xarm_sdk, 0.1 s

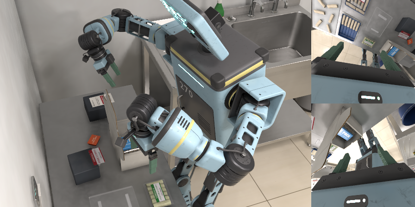R 305 -305 303, -34 36 -87, -65 -76 -5, 83. L 465 233 405, 0 0 -100, 0 -100 0, 110. Base. Camera 833 917 1329, -39 -64 -67, -86 52 0
right.set_servo_cartesian([305.1, -305.1, 303.0, -176.4, 29.4, -38.9])
right.set_gripper_position(639)
left.set_servo_cartesian([465.1, 232.6, 405.2, 179.9, -0.2, -0.1])
left.set_gripper_position(850)
base.move(0.0, 0.0, 0.0)

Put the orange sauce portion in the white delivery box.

right.set_servo_cartesian([328.3, -349.4, 283.2, -174.0, 35.6, -46.1])
left.set_servo_cartesian([465.5, 232.8, 403.2, 179.9, 0.0, 0.0])
base.move(-0.1, 0.0, 0.0)
